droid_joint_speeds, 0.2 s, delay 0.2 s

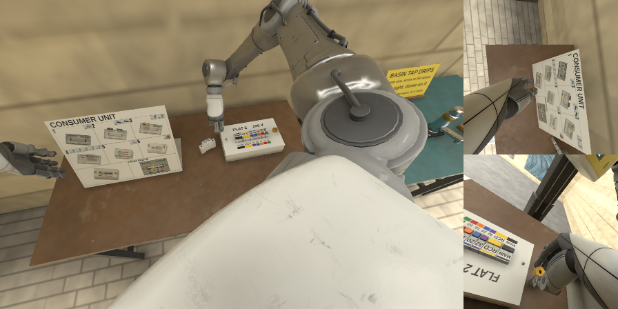R joints 74 60 -125 67 -28 68 30, 532 -377 123, 1 0 -100, -73 68 -1, 16, tips 16 34 134, 25 65 135, 7 68 135, -12 47 60. L joints 42 38 -20 101 -116 92 -50, 617 83 354, 15 -88 -45, -27 -48 84, 40, tips 30 -104 101, 29 -155 104, 5 -166 111, -19 -156 105. Torso joints 934. Base. Head -43 58. Camera 104 -48 758, 38 -36 -85, -69 -73 0

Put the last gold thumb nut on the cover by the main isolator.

[0.08, -0.10, -0.05, 0.16, -0.57, 0.10, -0.47, 0.98, 0.000, 0.004, -0.005, 0.000, 0.000, 0.000, 0.000, 0.000, 0.000, 0.000, 0.000, 0.000, 0.00, 0.00, 0.00, 0.00, 0.00, 0.00, 0.00, 0.62, 0.000, 0.000, 0.000, 0.000, 0.000, 0.000, 0.000, 0.000, 0.000, 0.000, 0.000, 0.000, -0.001, 0.000, 0.000, 0.00, 0.00, 0.00]
